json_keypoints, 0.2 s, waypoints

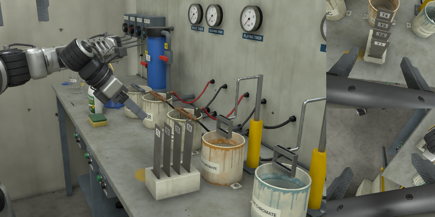R 277 34 513, 0 0 -100, 0 100 0, 110. L 389 284 265, 51 45 -73, 67 -74 0, 80. Camera 739 -478 547, -32 89 -32, 94 34 0
{"right": {"points": [276.8, 33.9, 633.0, 276.9, -30.9, 512.9, 276.8, 99.1, 513.1]}, "left": {"points": [328.4, 229.8, 353.0, 422.5, 247.2, 265.2, 356.1, 321.4, 265.0]}}

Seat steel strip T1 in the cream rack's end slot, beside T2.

{"done": true}
